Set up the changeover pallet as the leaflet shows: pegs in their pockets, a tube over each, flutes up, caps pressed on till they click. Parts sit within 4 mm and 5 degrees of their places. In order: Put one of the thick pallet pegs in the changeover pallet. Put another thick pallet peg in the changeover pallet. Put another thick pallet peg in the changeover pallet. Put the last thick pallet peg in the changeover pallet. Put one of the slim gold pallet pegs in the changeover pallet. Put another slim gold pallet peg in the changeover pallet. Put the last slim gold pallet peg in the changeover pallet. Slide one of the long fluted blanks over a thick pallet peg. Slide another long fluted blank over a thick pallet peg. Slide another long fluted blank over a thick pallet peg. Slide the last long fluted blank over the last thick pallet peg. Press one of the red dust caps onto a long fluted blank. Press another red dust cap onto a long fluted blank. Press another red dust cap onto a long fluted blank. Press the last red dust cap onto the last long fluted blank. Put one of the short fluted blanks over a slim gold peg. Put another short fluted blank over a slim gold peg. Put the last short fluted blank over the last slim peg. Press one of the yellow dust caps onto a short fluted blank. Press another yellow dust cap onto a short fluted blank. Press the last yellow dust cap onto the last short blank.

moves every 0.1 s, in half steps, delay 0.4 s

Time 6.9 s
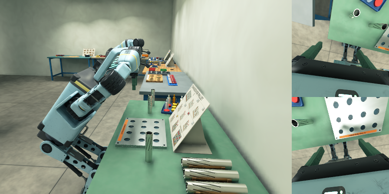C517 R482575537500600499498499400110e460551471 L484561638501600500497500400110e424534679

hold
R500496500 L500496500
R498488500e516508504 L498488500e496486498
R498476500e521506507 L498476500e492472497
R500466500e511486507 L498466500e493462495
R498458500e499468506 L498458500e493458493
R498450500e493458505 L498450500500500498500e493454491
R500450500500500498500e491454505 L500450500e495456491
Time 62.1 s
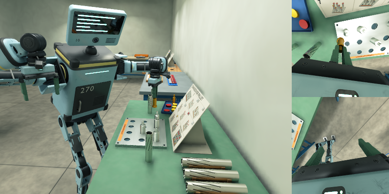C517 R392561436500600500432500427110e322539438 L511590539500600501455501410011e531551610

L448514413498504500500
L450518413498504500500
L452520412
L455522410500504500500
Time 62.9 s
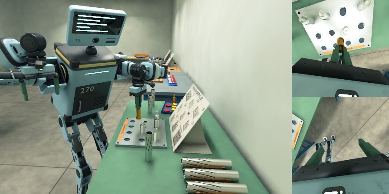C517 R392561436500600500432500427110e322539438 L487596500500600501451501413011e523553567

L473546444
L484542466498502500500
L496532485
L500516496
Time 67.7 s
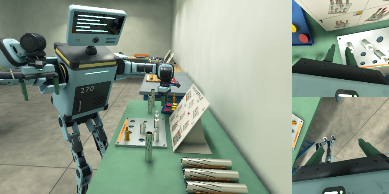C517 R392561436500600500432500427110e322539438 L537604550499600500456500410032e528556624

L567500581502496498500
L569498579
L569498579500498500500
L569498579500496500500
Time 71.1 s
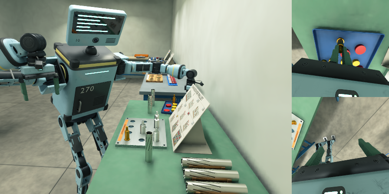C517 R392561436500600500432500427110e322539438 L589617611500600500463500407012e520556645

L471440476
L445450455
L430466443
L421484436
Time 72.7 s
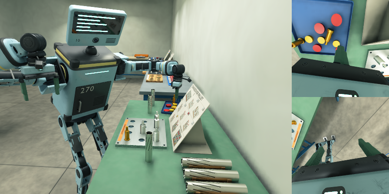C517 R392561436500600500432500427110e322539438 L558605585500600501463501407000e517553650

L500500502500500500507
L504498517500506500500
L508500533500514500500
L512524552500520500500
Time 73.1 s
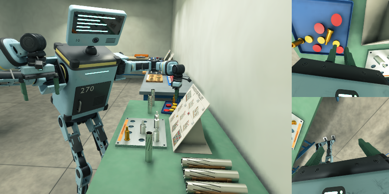C517 R392561436500600500432500427110e322539438 L558605585500600501463501407030e517553650

L515552560498524502500
L512564550498520502500
L506562531500512500500
L504548515500506500500
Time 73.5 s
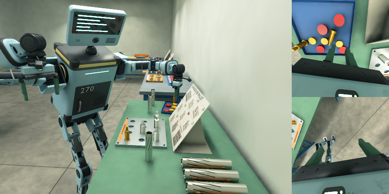C517 R392561436500600500432500427110e322539438 L560607592500600501455501411031e514553654

L501532506
L500516502
hold
hold
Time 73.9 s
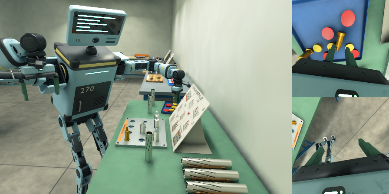C517 R392561436500600500432500427110e322539438 L562620600499600500445500416031e512553657

L500518500
L500536500
L502544500
L502542500
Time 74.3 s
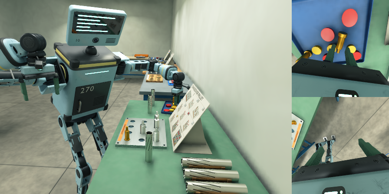C517 R392561436500600500432500427110e322539438 L562622600500600500445500416031e512553657

L498534498
L498522498
L500510500
hold
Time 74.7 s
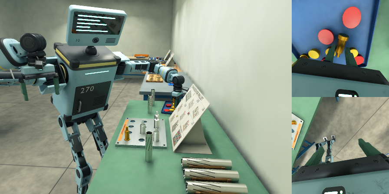C517 R392561436500600500432500427110e322539438 L562630600499600500445500416031e513555655

hold
L500500500500500500469
hold
hold
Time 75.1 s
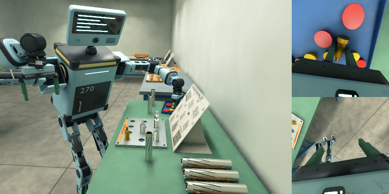C517 R392561436500600500432500427110e322539438 L562633600500600500445500416031e513556655

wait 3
L500474500
L500446500
L502420500
L500408500
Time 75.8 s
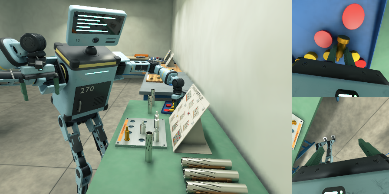C517 R392561436500600500432500427110e322539438 L562633600500600500445500416024e513556655

L500408500
L500422500
L502442500
L502464500
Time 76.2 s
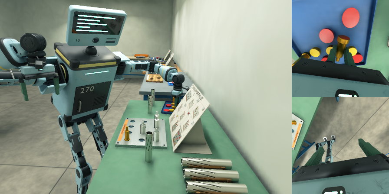C517 R392561436500600500432500427110e322539438 L562620600500600500445500416024e511553657

L500482498
hold
L500500500
hold
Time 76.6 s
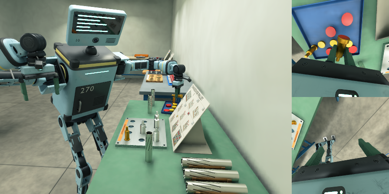C517 R392561436500600500432500427110e322539438 L562605600500600500445499416024e511551658

B500500501
B501499509
B502497525
B502494542
B503493554
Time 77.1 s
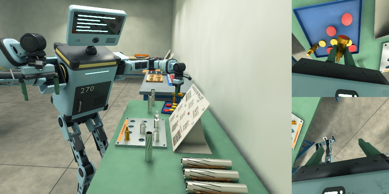C517 R392561436500600500432500427110e322539438 L562603600499600500445499416024e511551658

B504492562
B504492564
B504493560
B503494551
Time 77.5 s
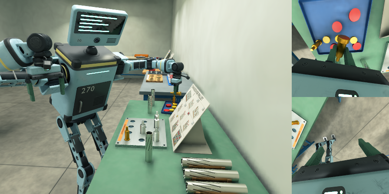C517 R406561434500600500441500419110e337539429 L556603617499600500455500411024e499551668

B502495538
B501497522
hold
L500500500502500500500
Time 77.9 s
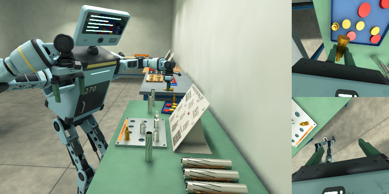C517 R427561435500600500455500411110e362539417 L545603640500600500471499404024e478551682

hold
hold
hold
R508484517500500500460 L495476493497496508500
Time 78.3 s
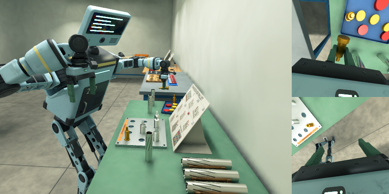C517 R434561436500600500460500408110e368539415 L540603647500600500476500403024e473551684

R517468540500500500460 L488454484494490517500
R530472566500500500460 L480452469493486525500
R540486587500498500460 L471460454490484529500
R543492596500498500460e573454509 L465470443490484531500
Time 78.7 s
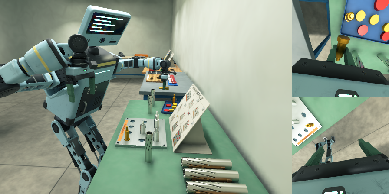C517 R434560436500600501460500408110e369538415 L540603647499600500477500403024e474551684

R543494596502500500466e577452515 L461478439490484531500
R542494598502500500500e582452522 L459484437490484533500
R542494598 L460488435490482533500
R542494598500498500500 L460488433490482531500
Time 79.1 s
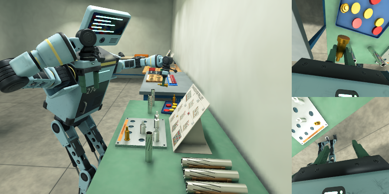C517 R442555452500600500461500408058e383530416 L535593639480598492488489401024e480552680

R542494598 L460486433488484531500
R542494598e583458548 L460486433488484533500
R542492598e578458556 L460486431488482533500
R543492596502498498500e577466562 L459486426488482531500
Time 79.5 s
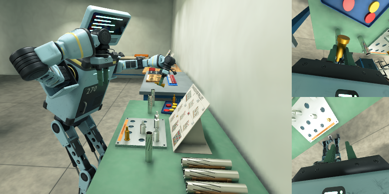C517 R452553477500600500461499408032e402520422 L525589622456587479507480402024e485554676

R545494596e574470568 L457486424490482531500
R544494598e571470575 L455484420488482531500
R543494596500498500500e565474578 L454482418488482533500
R537496589e557482575 L452480414488482533500
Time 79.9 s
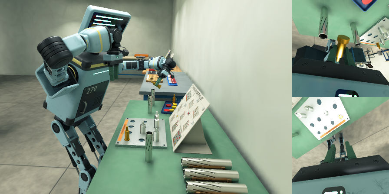C517 R461552498500600500462500407032e421511434 L516586607440572465525475406024e489557673

R533500575e545490564 L453482410488482531500
R524508551e531496544 L451480405488482531500e512512485
R513516528 L449480403488482531500e512514483
R505512511 L450480401488482531500e515520480
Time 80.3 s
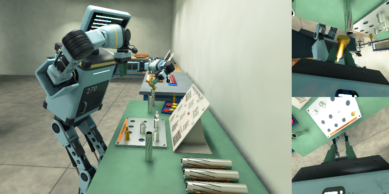C517 R470551517499600499463499407032e435505451 L507583591431555453541476412024e491560670

L448480399488482531500e517526474
L448478399490482529500
R500498500 L450480401490482529500e515548462
L450480401489484527500e512568453
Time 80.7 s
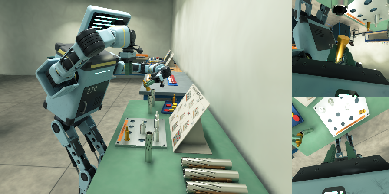C517 R474553527500600499463499407032e440505458 L496578570427534440557481420024e494563666

L451480403489484525500e507580444
L455482408491484525500e501584440
L461484421491486521500e495578441
L471488442492490515500e496554453
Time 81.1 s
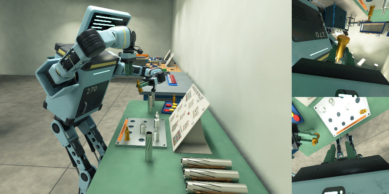C517 R474553527500600500463500407032e440505458 L484573545430510429571491430024e498574657

L483490462495492509500e499526472
L492496481
hold
L500500500
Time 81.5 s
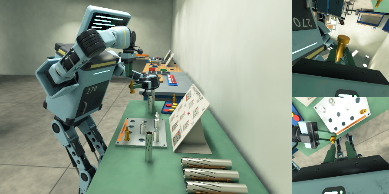C517 R474553527500600500463500407032e440505458 L475570528437495423577499437024e498589645

hold
R500504500
R502518500
R504532500
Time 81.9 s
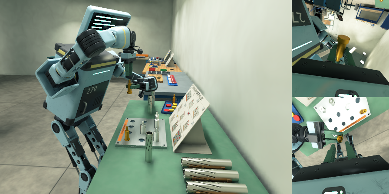C517 R474553527500600500463500407032e440505458 L474570526438493422579500438024e498590643

R504540500
R500542500
R500532500
R500522500
hold
